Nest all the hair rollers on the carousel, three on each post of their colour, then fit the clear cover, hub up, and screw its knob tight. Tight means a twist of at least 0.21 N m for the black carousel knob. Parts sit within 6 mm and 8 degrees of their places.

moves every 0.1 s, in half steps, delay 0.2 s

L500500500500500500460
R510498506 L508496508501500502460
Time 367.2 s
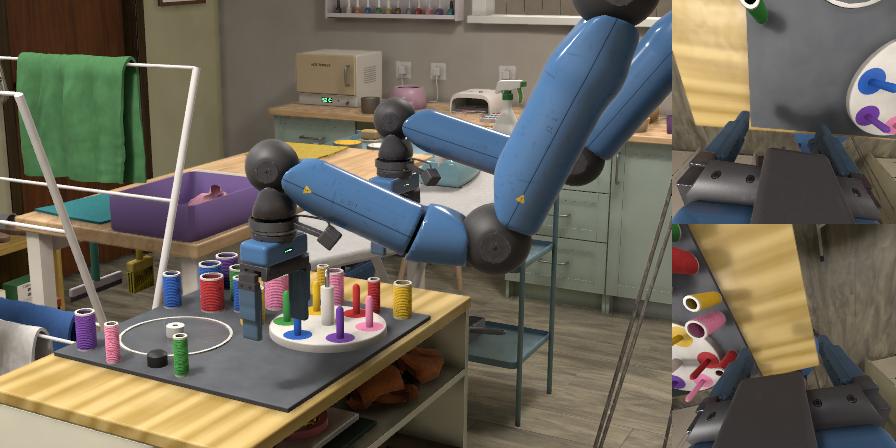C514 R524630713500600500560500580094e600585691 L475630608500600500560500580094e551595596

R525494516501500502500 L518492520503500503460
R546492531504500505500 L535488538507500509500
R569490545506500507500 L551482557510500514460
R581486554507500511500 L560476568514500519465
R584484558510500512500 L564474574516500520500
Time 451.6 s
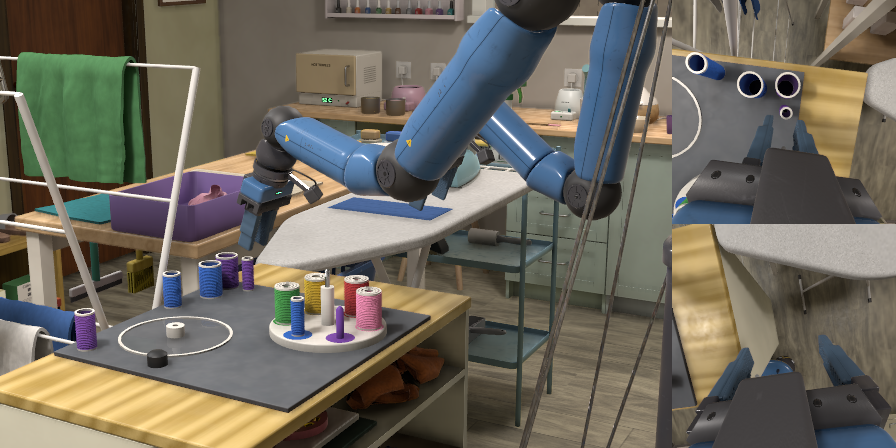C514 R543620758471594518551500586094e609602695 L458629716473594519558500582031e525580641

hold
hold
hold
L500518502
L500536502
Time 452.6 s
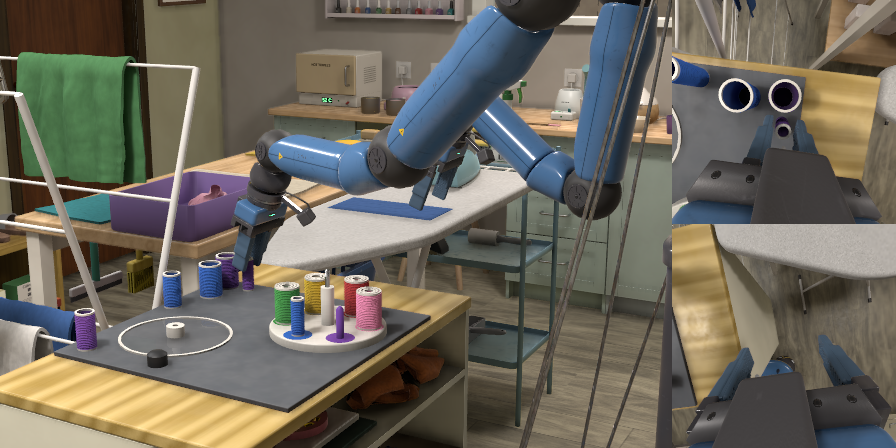C514 R543620758471594518551500586094e609602695 L456640718472594520558500582031e522575644

hold
hold
L500498500
L500484500
L501464496
L508448474
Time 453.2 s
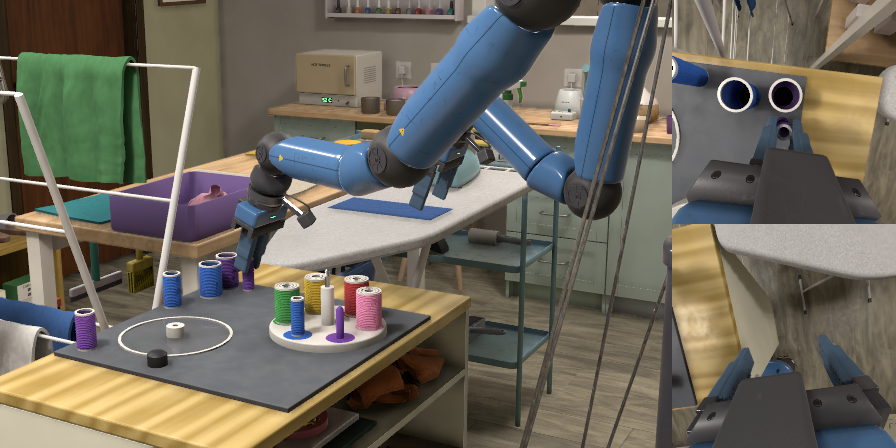C514 R543620758470594518551500586094e609602695 L457640718472594520558500582021e522575644

L516440451
L525444429
L529452414
L532460408
L534466408
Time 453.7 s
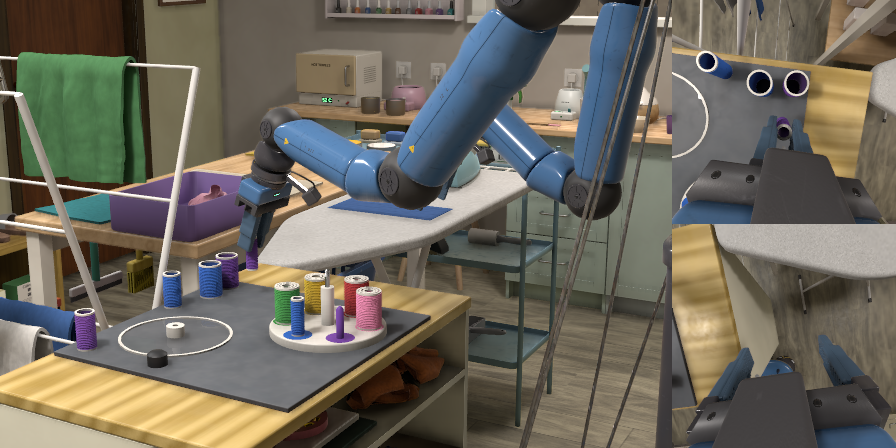C514 R543620758470594518551500586094e609602695 L460627709472594520558500581021e527584636

L536474405
L537480403
L541488402
L544496404
L548500405
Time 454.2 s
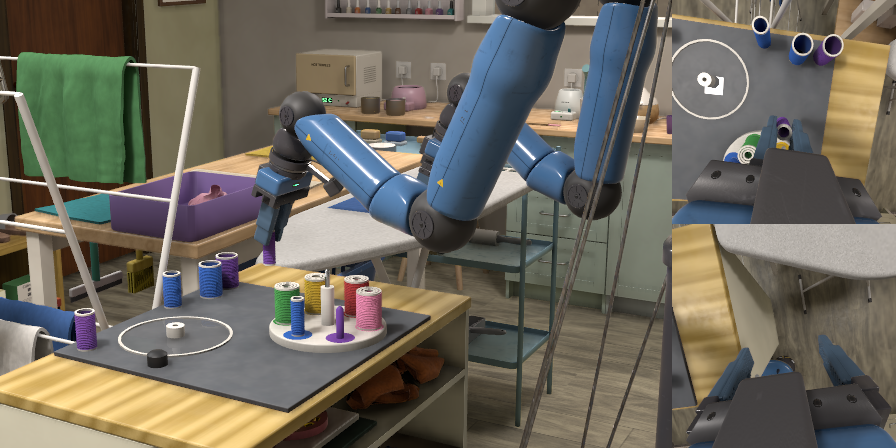C514 R543620758470594518551500586094e609602695 L469618683472594520558500581021e537595619

L554502408
L559502412
L562502417
L563502427
L561502438
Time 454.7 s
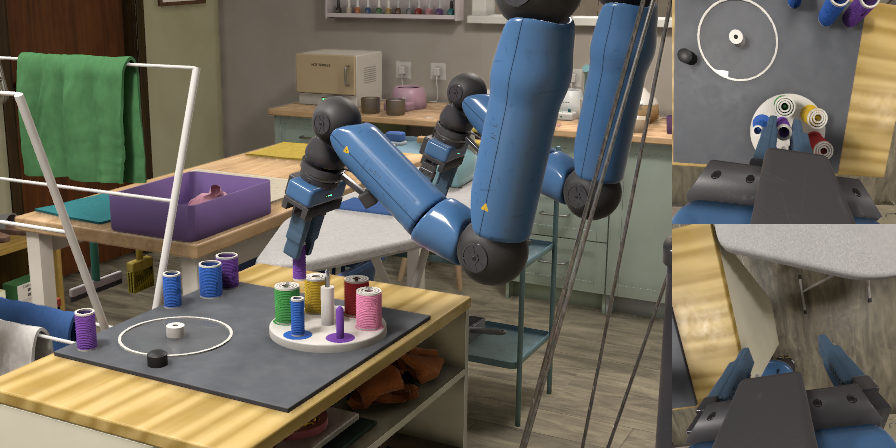C514 R543620758471594518551500586094e609602695 L483617658472594520558500581021e553602601

L546506458
L529510479
L513508494
hold
L500500500
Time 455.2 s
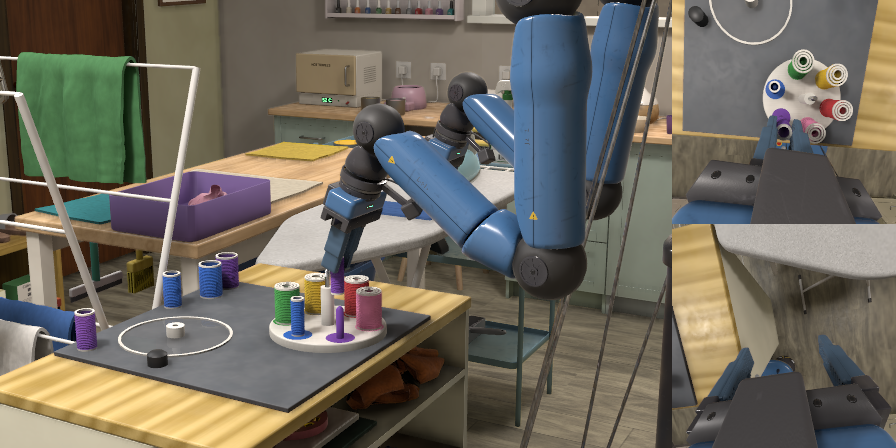C514 R543619757470594518551500586094e609602695 L497618644472594520558500581021e569602589

hold
L502502500
L500520500
L500540500
L500560500
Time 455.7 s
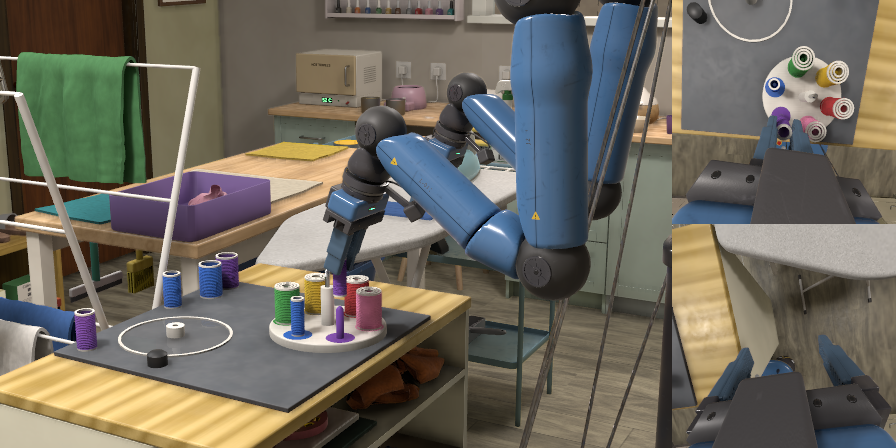C514 R543620758471594518551500586094e609602695 L498619643472594520558500581021e569602588

L500572500
L500558500
L502534500500500502510
L502514500
hold
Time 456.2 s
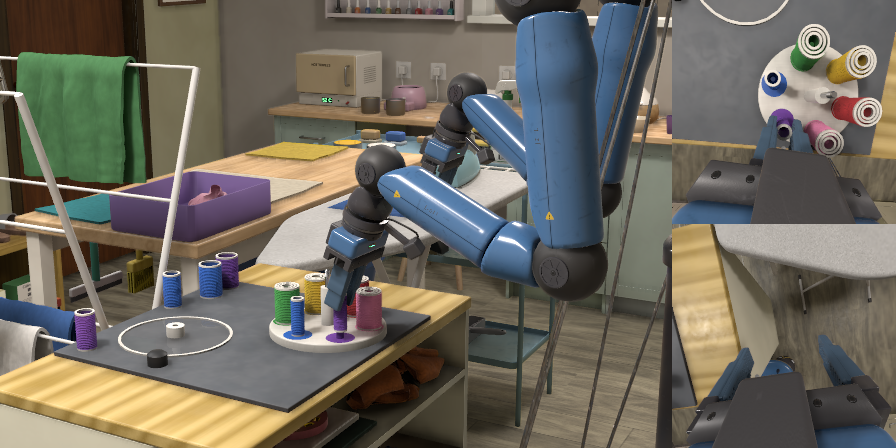C514 R543620758471594518551500586094e609602695 L498635644473594520558500581021e574601584

L500500500
hold
hold
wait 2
L500482500
L496464503
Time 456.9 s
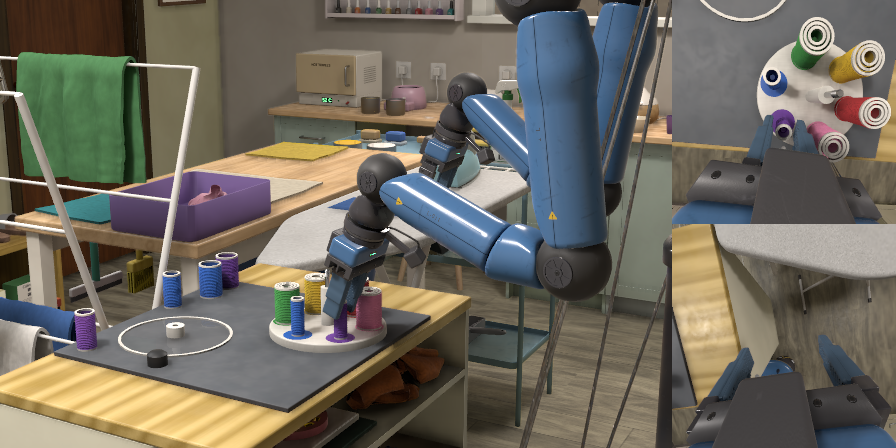C514 R543620758471594518551500586094e609602695 L498636644472594520558500581031e575601583

L475460518
L449466536500500500509
L431478549
L420488557
L414494560
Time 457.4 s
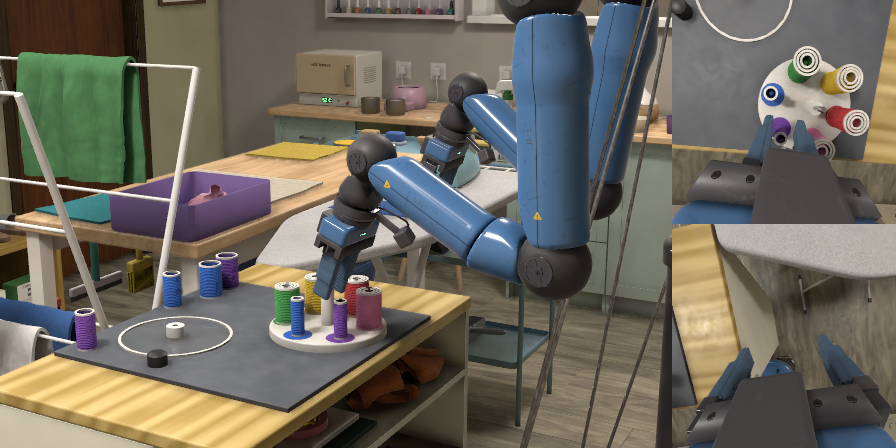C514 R543619757470594518551500586094e609602695 L492629647472594520558500581031e567602590

L414496560
L416496560
L418496560
L416496560
L416498560
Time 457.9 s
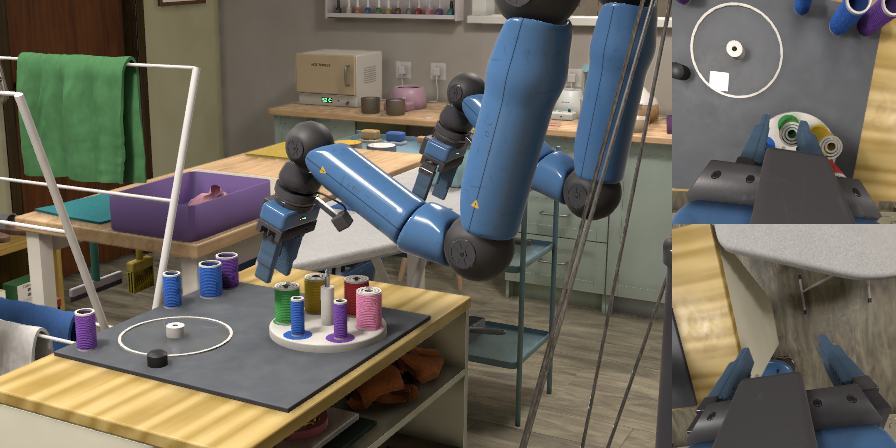C514 R543620758471594518551500586094e609602695 L469627664472594520558500581040e545600607

L415500562
L415500562
L416500560
L418504560
L424510555
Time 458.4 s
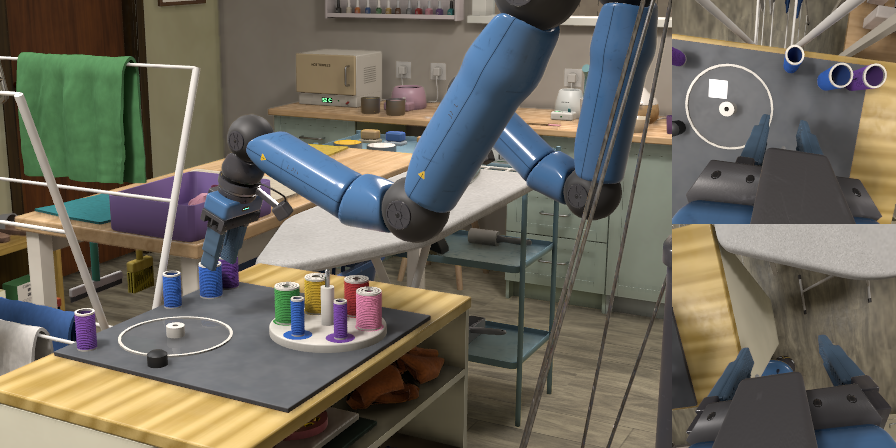C514 R543620758471594518551500586094e609602695 L445627681472594519558500581040e524589623

L433514547
L453518534
L473520520
L489514510
hold
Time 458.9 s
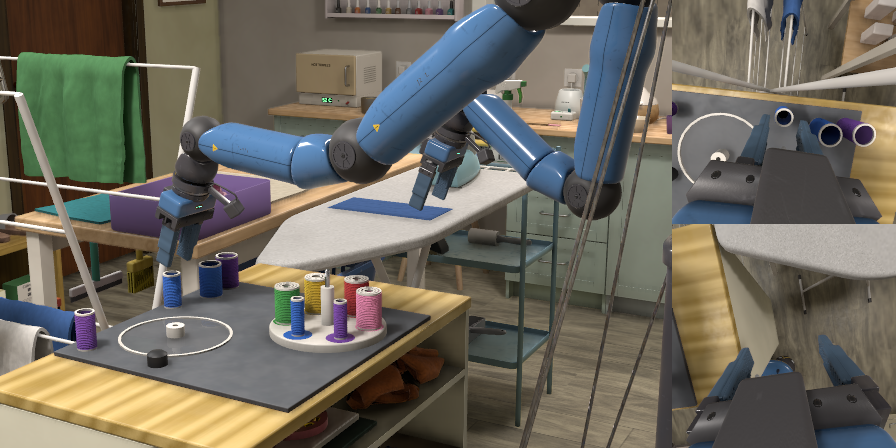C514 R543620758471594518551500586094e609602695 L426630695472594519558500581040e506570635

hold
hold
L502518500
L502534500
L500536500
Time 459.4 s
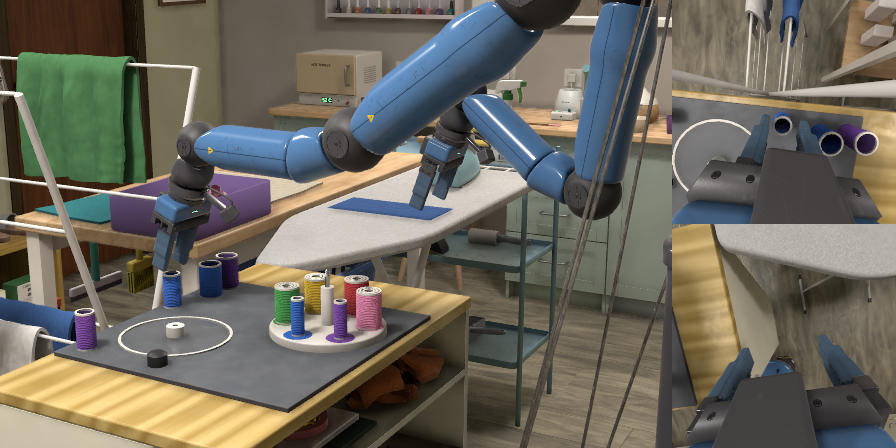C514 R543620758470594518551500586094e609602695 L425632696472594520558500582040e505567637

L500530500500500500488
L502520498
L500508498
L500502500
hold
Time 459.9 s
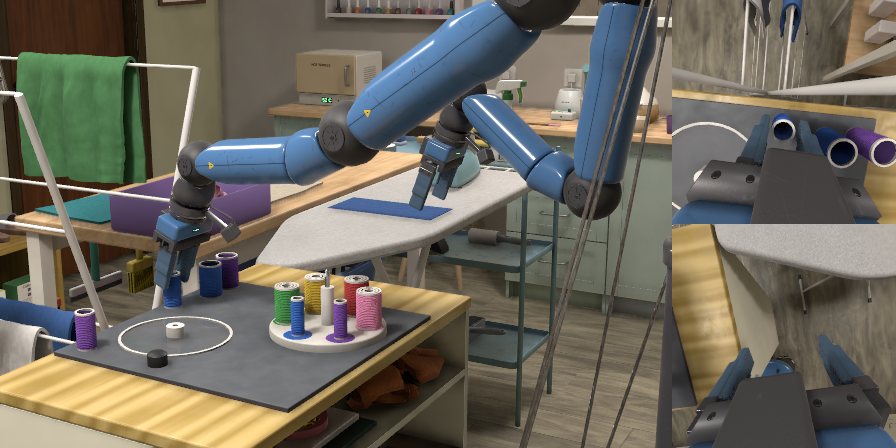C514 R543620758471594518551500586094e609602695 L425640696472594520558500582038e504565638

hold
L500498500
L500482500
L504464497
L514452488
L528446475
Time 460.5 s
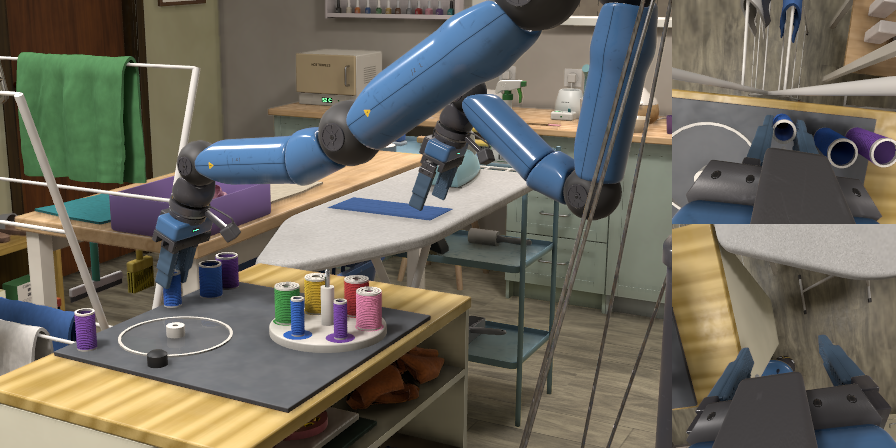C514 R543620758471594518551500586094e609602695 L425639696472594520558500582031e504565638

L542444461
L559446448
L570454440
L573462436
L575470434
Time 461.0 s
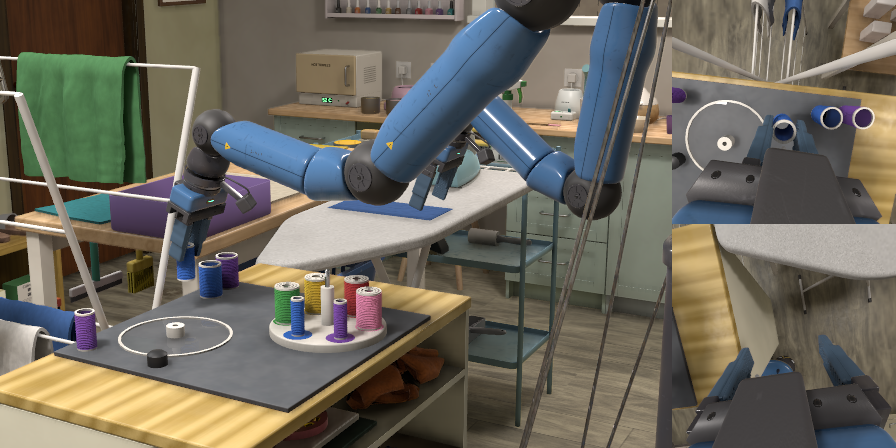C514 R543620758471594518551500586094e609602695 L434624688472594520558500581031e515580629

L576478433
L578488433
L580494433
L580498431500500498500
L580500431
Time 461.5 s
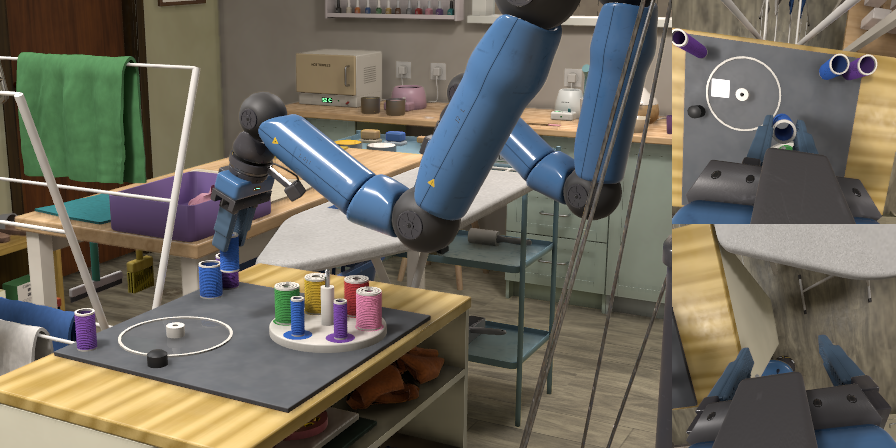C514 R543620758471594518551500586094e609602695 L455616670471594520558500581031e531594616

L575502435
L570504440
L555506453
L536510470
L518510485
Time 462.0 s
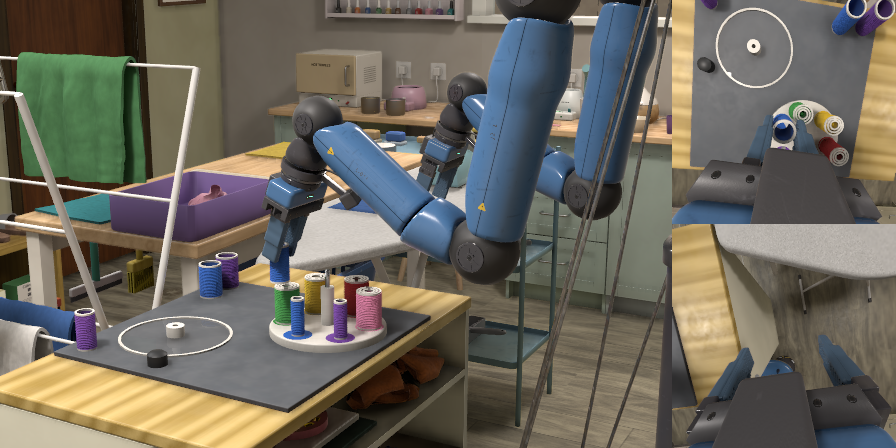C514 R543620758470594518551500586094e609602695 L476616652472594520558500581031e550601602

hold
hold
hold
hold
L500508498
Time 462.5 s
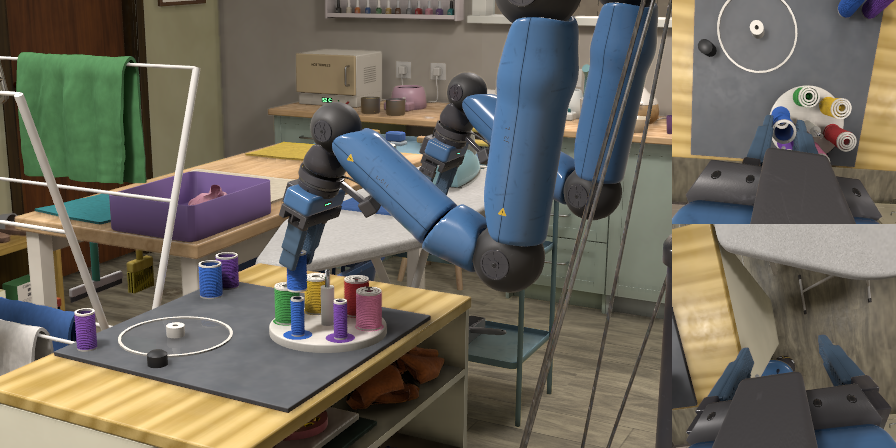C514 R543620758471594518551500586094e609602695 L481618648472594520558500581031e556602598

L502518498
L502522500
L500520500
L500512500
hold
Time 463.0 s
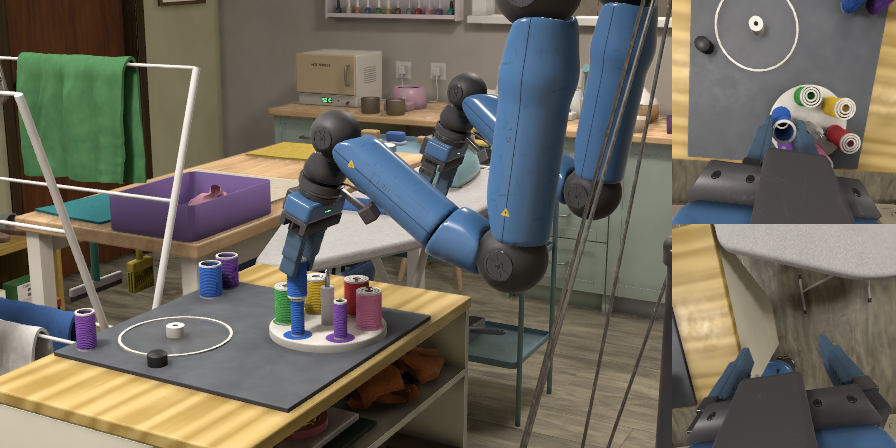C514 R543620758470594518551500586094e609602695 L481621648472594520558500581031e557602597

hold
L500540500
L500578500
L502568500
L502538500500500500510
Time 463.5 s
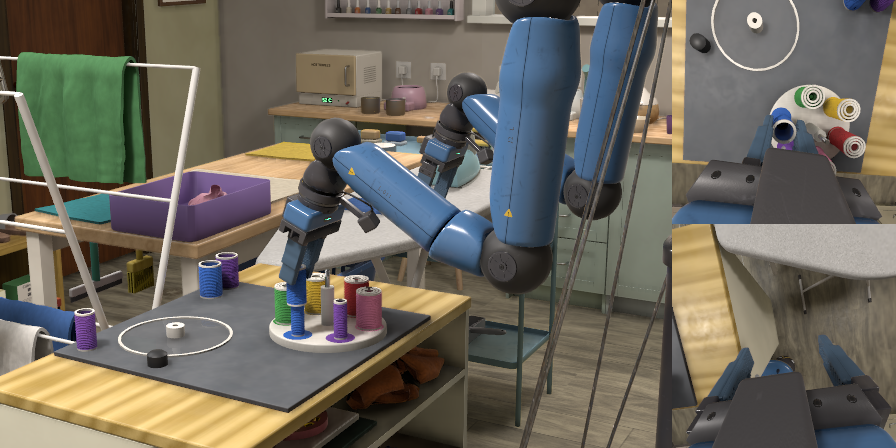C514 R543620758470594518551500586094e609602695 L481626648472594520558500581031e559602596

L500516500
hold
L500500500
hold
hold
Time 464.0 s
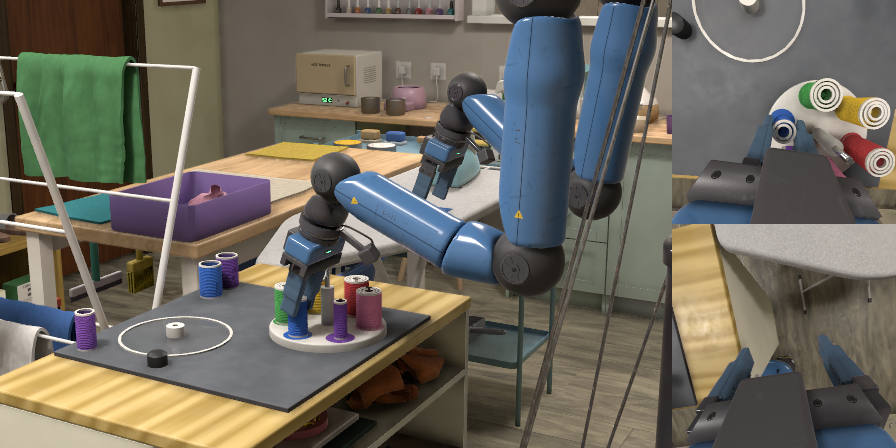C514 R543620758470594518551500586094e609602695 L481637648472594520558500581032e562602594

hold
hold
L500480500
L498458500
L492438499
L480428499500500502500
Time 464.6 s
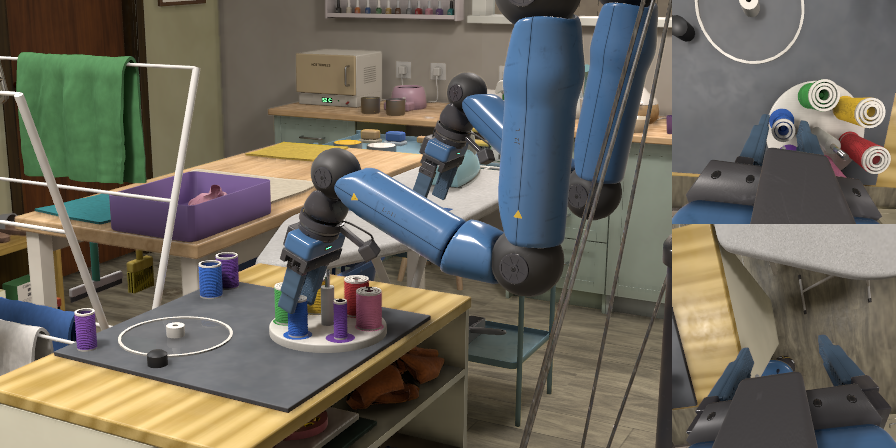C514 R543620758471594518551500586094e609602695 L481634648472594520558500581041e562602594

L443450499
L409482498502500502500
L394498497502500502500
L392500497503500504500
L392498497
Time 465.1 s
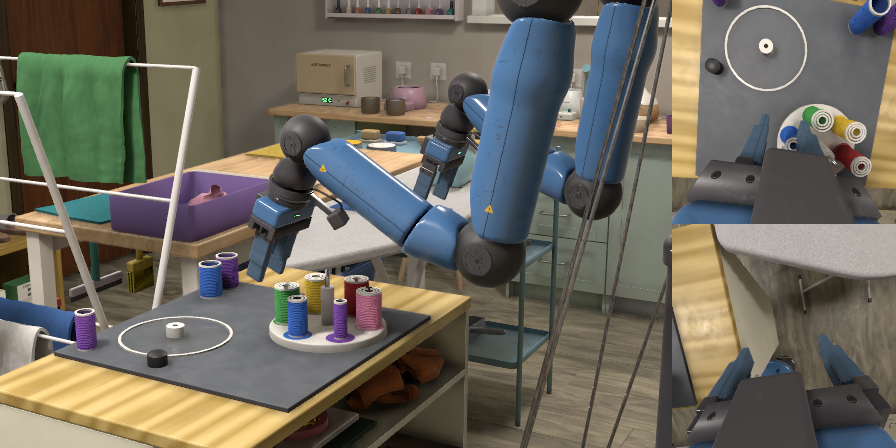C514 R543619758470594518551500586094e609602695 L466622647471593521558500581041e550601601

L394498497
L396498496501500504500
L394500499503500506500
L394502499
L394502497503500504500
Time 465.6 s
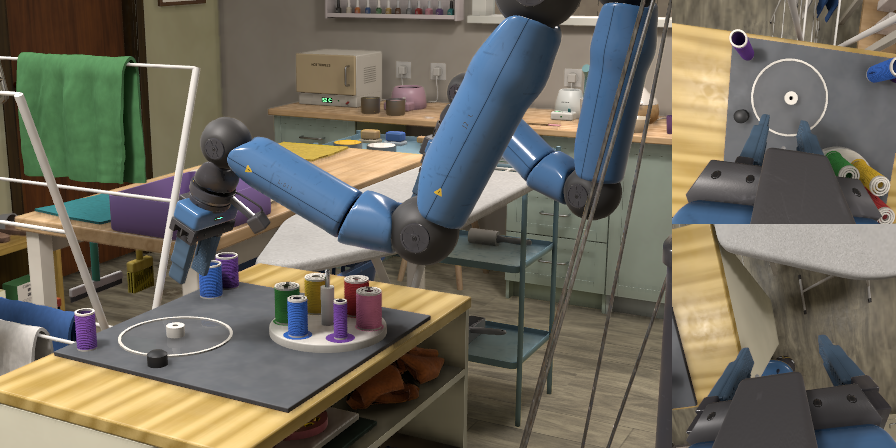C514 R543620758470594518551500586094e609602695 L437622646469592522558500581041e528595607

L394506499
L396512498503498504500
L409524498
L425534498501500504500
L451534500
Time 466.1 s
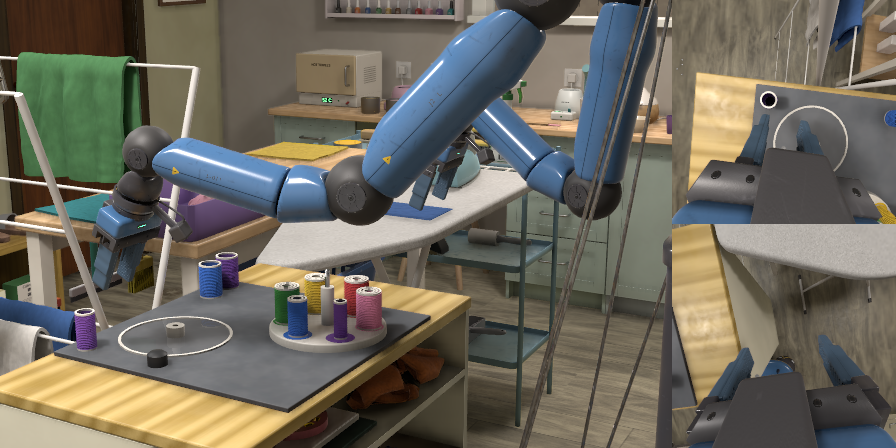C514 R543620758470594518551500586094e609602695 L407624646467591524558499582041e506581610

L474530500
L490518502
L500506500
hold
hold
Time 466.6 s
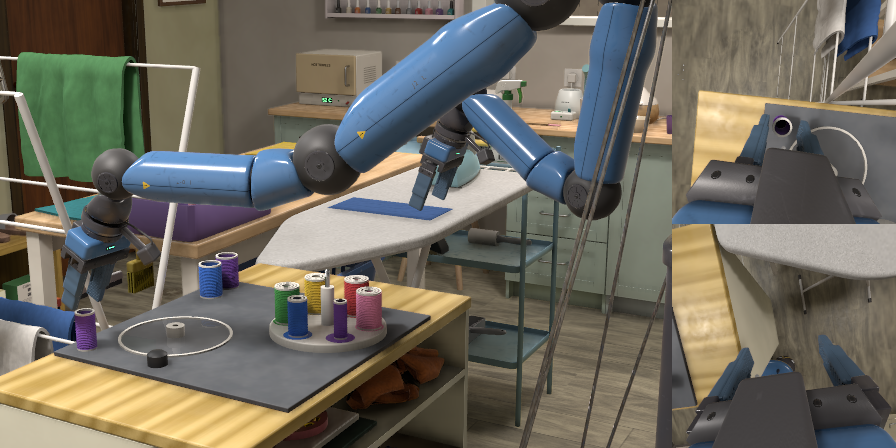C514 R543620758471594518551500586094e609602695 L398631646466591525558500582041e495570611

L500518500
L500534502
L500536502
L500530500500500500487
L500520498
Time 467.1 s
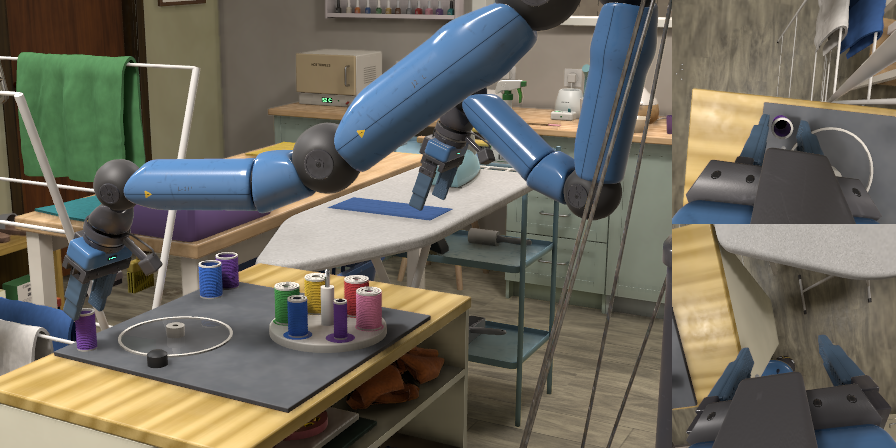C514 R543620758471594518551500586094e609602695 L398636646466591525558500582041e494569611

L500508498
L500502500
hold
hold
L500496500
